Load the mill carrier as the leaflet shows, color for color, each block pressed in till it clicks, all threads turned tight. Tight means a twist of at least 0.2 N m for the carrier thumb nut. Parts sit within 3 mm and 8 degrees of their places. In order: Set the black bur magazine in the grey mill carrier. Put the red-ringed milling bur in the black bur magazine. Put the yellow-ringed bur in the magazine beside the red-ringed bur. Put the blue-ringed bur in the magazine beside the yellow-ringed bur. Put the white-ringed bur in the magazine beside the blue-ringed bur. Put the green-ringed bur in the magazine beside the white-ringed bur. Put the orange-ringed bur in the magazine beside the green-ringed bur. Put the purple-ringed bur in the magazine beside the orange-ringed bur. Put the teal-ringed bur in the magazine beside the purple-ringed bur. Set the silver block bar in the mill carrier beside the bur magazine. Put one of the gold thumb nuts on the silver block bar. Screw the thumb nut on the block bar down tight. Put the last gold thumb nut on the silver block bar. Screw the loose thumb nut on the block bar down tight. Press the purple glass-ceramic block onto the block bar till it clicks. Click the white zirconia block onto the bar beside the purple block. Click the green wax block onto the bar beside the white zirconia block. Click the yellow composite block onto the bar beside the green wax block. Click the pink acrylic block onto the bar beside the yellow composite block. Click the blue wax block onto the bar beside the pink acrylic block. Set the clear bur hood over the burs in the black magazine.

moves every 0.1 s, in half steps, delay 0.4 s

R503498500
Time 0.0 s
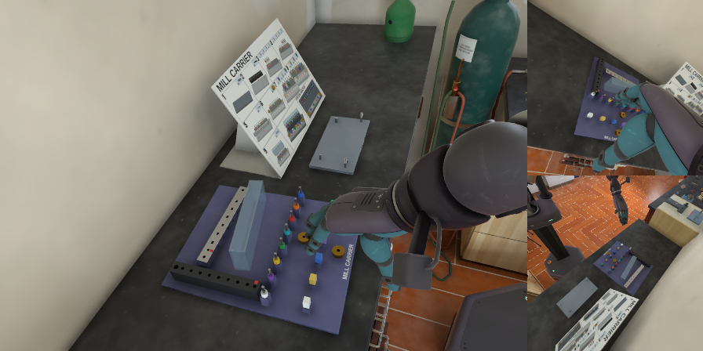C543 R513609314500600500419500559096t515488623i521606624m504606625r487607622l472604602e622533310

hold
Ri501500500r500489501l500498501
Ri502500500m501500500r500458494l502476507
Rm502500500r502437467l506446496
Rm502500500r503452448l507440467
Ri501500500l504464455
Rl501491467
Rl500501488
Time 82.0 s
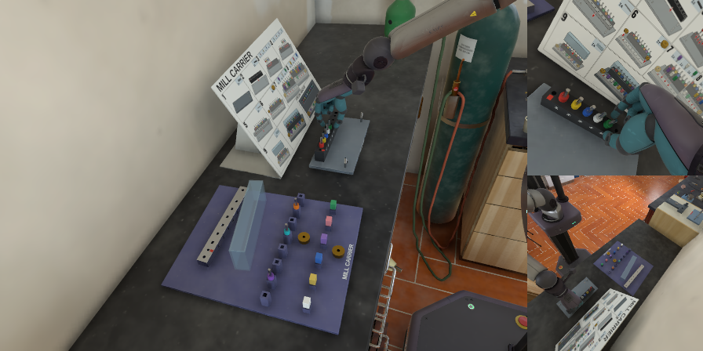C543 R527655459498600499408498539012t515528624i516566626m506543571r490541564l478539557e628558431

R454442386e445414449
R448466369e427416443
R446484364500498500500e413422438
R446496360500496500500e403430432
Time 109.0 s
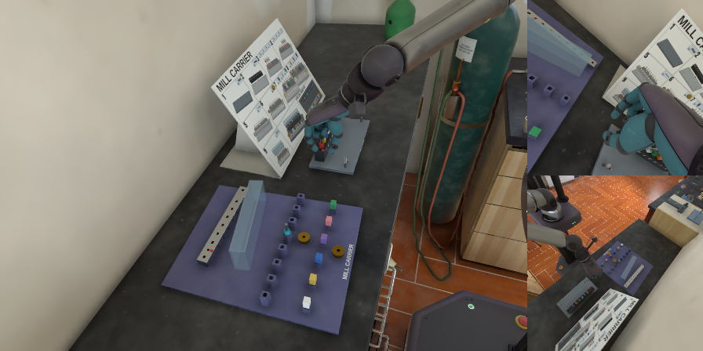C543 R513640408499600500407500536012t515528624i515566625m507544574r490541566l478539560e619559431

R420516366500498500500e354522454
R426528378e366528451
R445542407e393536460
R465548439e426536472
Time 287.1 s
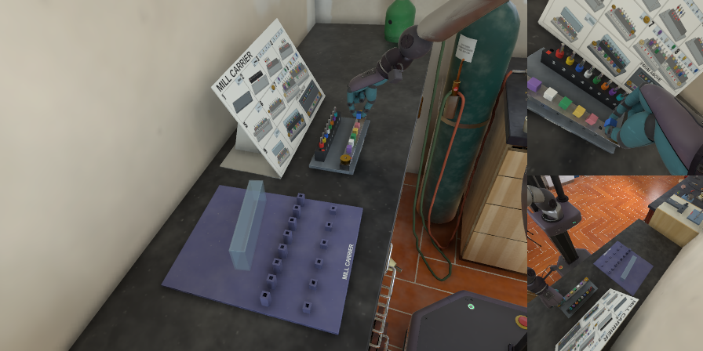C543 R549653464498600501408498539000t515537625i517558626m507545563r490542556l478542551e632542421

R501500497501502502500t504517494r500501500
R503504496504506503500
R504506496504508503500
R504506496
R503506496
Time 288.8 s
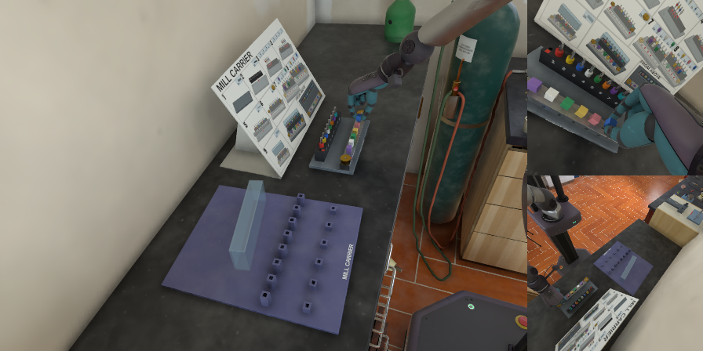C543 R549654463497600503409496542000t516537625i517558626m507545563r490543556l478542551e630542421

R502496499
R502494499
R502494499501496502500
R504496498501492502500
R504500500501490502500
R504502498
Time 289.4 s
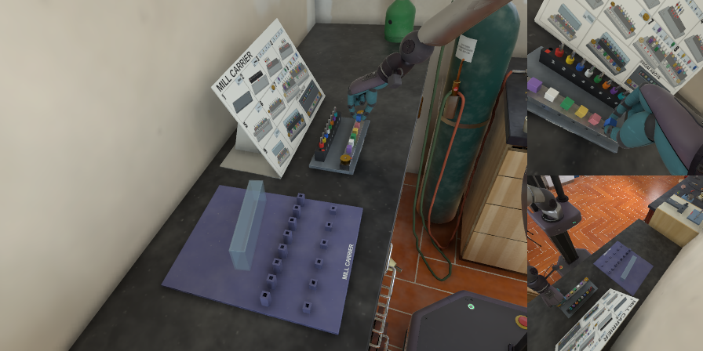C543 R549654463497600502409496542000t517537625i517558626m507545563r490543556l478542551e630541421

R502504499
R501504497
R501504497
R501504497
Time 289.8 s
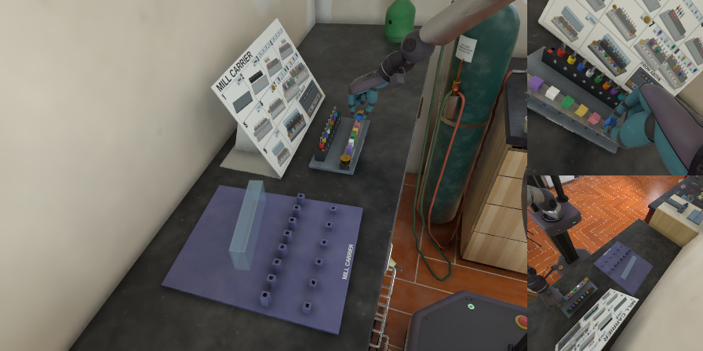C543 R549654463496600503408495538000t517537625i517558626m507545563r490543556l478542551e633543422

R501506497t501517494
R501508497
R501510497
R502510499
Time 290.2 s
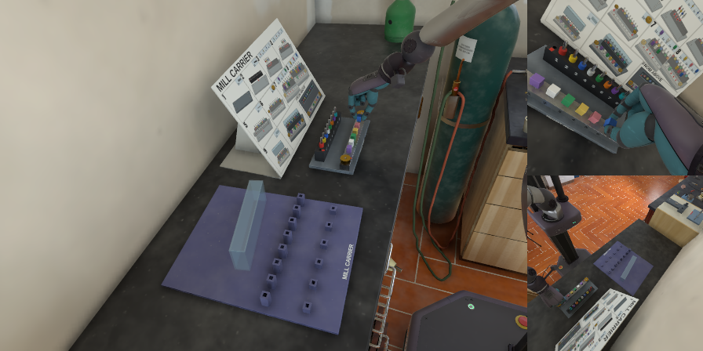C543 R549655463496600503408495538000t517537625i517558626m507545563r490543556l478542551e634544423

R502508499
hold
hold
hold
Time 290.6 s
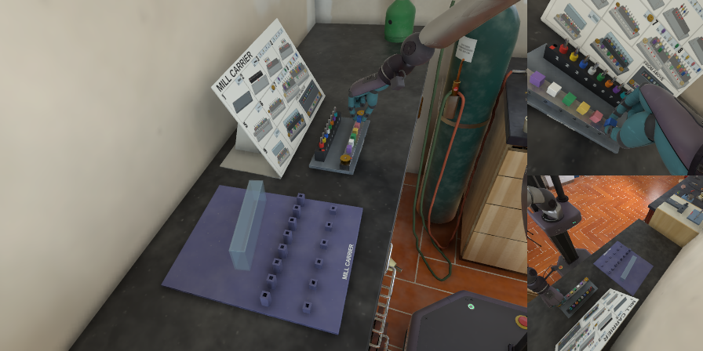C543 R549657463496600503408495538000t516537625i517558626m507545563r490543556l478542551e634545423

R501500497
R501504497t503525489i504475488m500499501
R501506497t505534483i506467482
R501510497
R501516497
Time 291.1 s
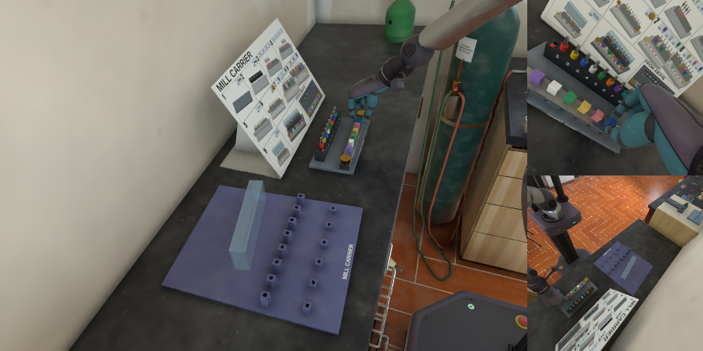C543 R549657464496600503408495538000t516537625i517558626m507545563r490543556l478542551e633546424

R501522497i507467482m500501499
R501522497
hold
R502510499t504534482i507467482
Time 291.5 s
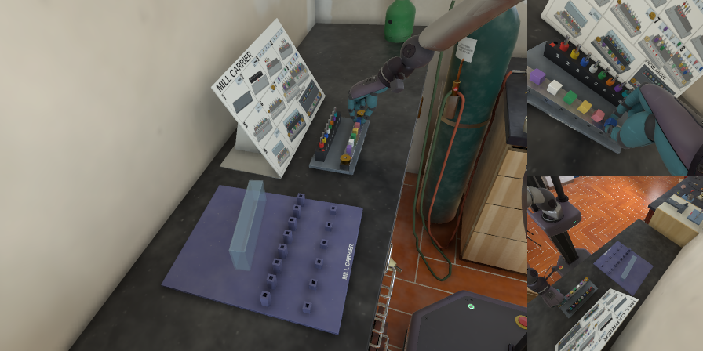C543 R549658463496600503408495538000t516538624i516558625m507544563r490543556l478542551e633546424

R502500499
R502498499
hold
hold
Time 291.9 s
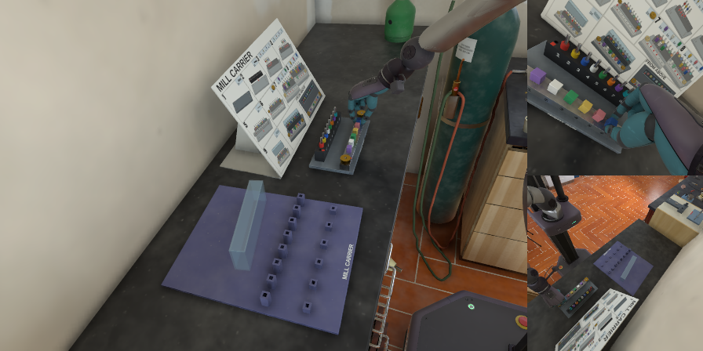C543 R549658463495600503408494538000t516538624i516558625m507545562r490543556l478542551e633547424

hold
Rt503527488i505474488
Rt501509497i502491497
Rt500499500i500501500
Rt500497500i499503500
Rt500495500i499504500
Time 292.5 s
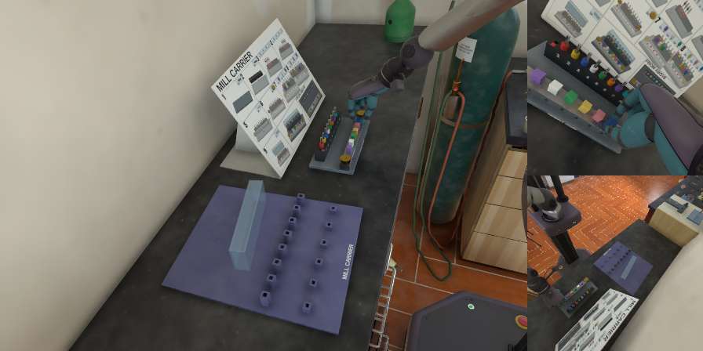C543 R549658463496600503408495538000t516537624i516559626m507545562r490543556l478542551e633546424

Rt499491500i499507500m500499505r500499502l500498504
Rt499493500i499505500m500498507r500498506l500499503
Rt500497500i500502500m500499504r500499504l501498505
R500494496i500499500m500498504l501500503
R498470492m499499504r500500502l500500503
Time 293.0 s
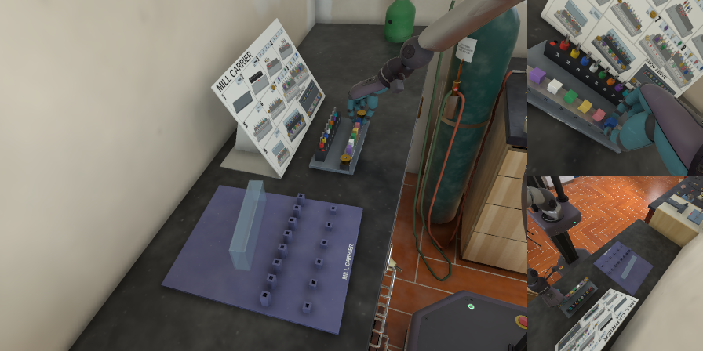C543 R549658464496600503408495538008t516531624i515564626m507545564r490542557l478541552e633546424

R492444484l500500502
R480426470m500500502r500500502
R472428458t499500500m500501502r500500502l501500501
R474448462r500500502l501500501
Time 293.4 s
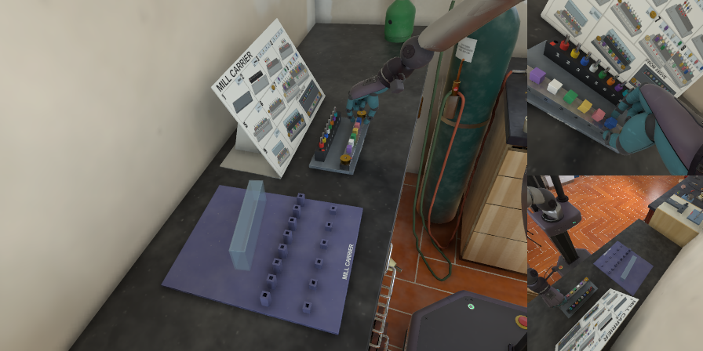C543 R549658463496600503408495538011t516528624i515566626m507542571r490541561l478540557e633546424

Rr500500502
Rm500501501l500499501
Rr500499501
R501496497r500499501
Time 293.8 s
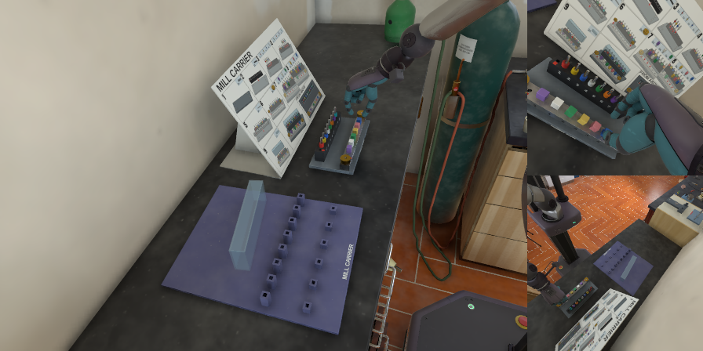C543 R545647459496600503408495538011t515528624i515566626m506543573r490541564l479540558e631537418

hold
hold
Rt500496501i500506501m500500504
Rt500484502i501518502m499505523
Rt500470501i504528501m498527544
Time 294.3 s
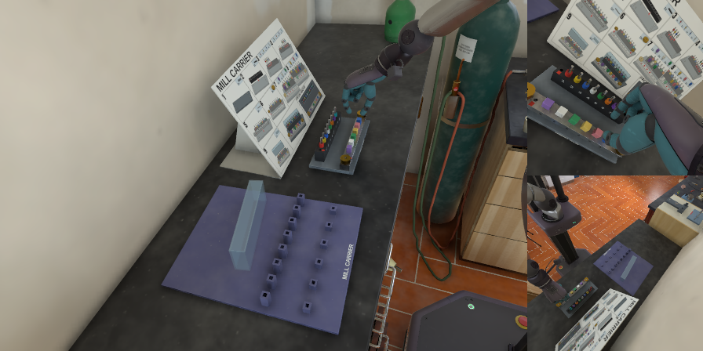C543 R545646457496600503408495538011t515528624i515566626m506544574r490540566l478539559e630536417

Rt501468498i507528498m498551542
Rt501476496i506521496m500550523
Rt500488497i505512497m503534506
Rm502516501
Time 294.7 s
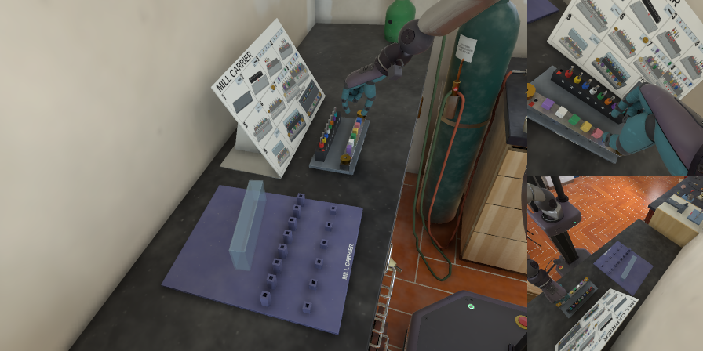C543 R545646457496600503408495538029t515518626i516579628m506545591r490540566l478539559e630536417

Rm501507500
hold
hold
R492482488t500505502i500492502m500495500
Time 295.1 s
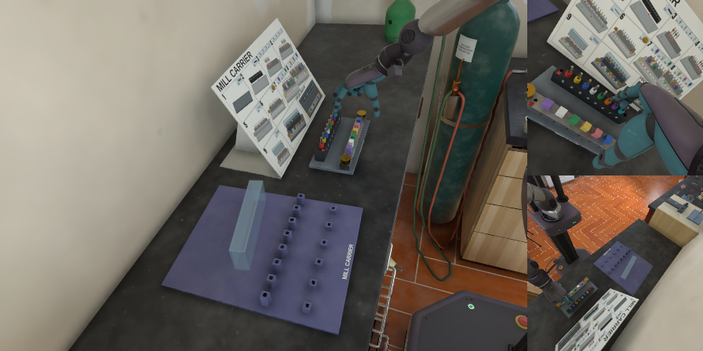C543 R545646457496600503408495538096t515489623i523606624m506602625r490540566l478539559e630536417

R479466475500498500500t500511501i500484501m500488500
R454458447500496500500t500512501m500488500
R429462421499494498500t500511500i500490499m500488500
R411474402499492498500i500488500m500488500
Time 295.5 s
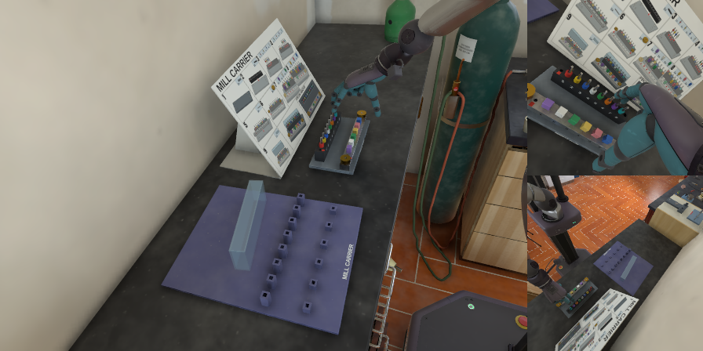C543 R544645457496600503408495538096t515489623i524604625m506605625r490540566l478539559e630535416

R402484393499492498500i500488500m500488500
R398490390499492498500t500504498i500494500m500490500
R398494390499492498500t500510500i500497500m500495500
R397494388t500503500i500499500m500499500
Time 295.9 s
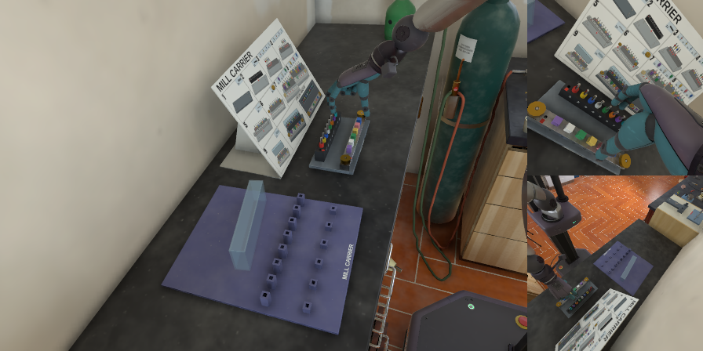C543 R535640448496600502407496535067t515504626i524585625m506588625r490540566l478539559e622529411

R397494388500492500500t500508500i499494500m500495499r500500499l501500499
R397494388500492500500t500504500i500499500m500499500r500501500l501500500
R397494388500492500500t500505500i500501500r500500501
R397494388499492498500r500500501
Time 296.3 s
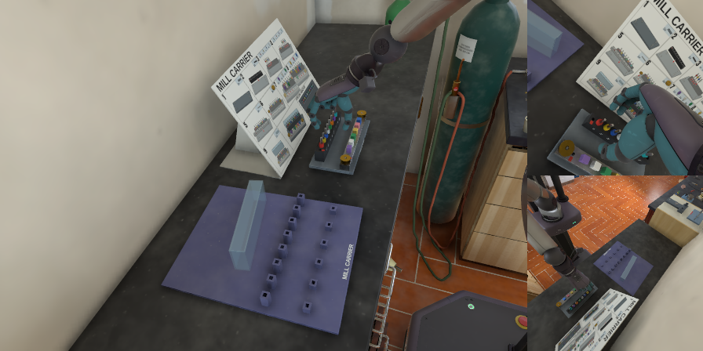C543 R520639431497600501405497531053t515511625i524578625m506579625r490540566l478539559e605525403

R397494388499492498500
R398494390501492497500
R400496389502492499500
R400496389500492500500
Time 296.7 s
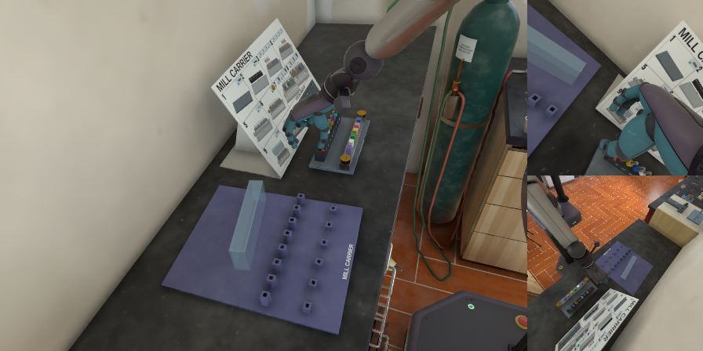C543 R503638414498600501404498528047t515515624i524577625m506578625r490540566l479539559e589523391

R399498387500492500500
R399504392
R405516395499494498500
R427534420500494500500
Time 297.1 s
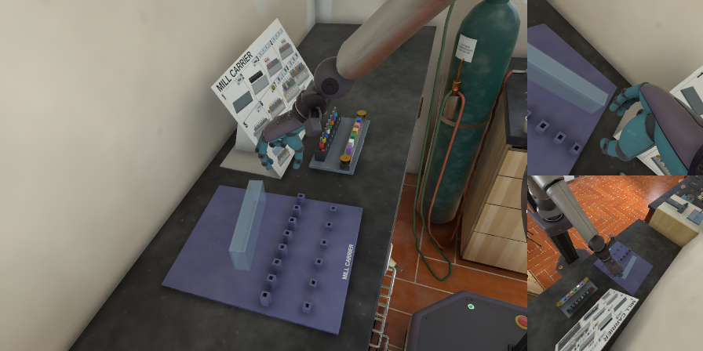C543 R488638397499600501403499523047t515516624i524577625m506578625r490540566l479539559e576524378

R453544445
R478538473
R492522488500498500500
hold
